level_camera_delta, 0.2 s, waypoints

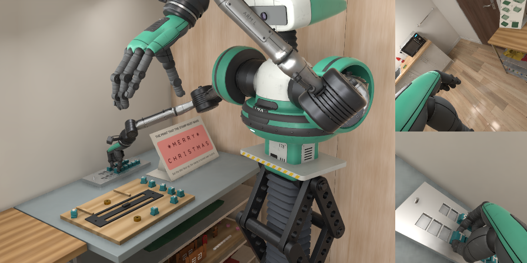R -379 689 1726, 1 100 0, -77 1 63, 4, tips 16 34 124, 16 61 125, 7 45 62, -10 43 56, -22 42 51. L -87 153 721, 0 100 0, 84 0 54, 96, tips 15 12 123, 21 -106 124, 4 -106 125, -13 -107 122, -28 -104 102. Base. Camera 728, -1 29 96, 100 3 0

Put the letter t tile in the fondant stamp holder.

R500501500500500500496t502515495i502485495m500500500r500500500l500500500 L500500500 B500500500
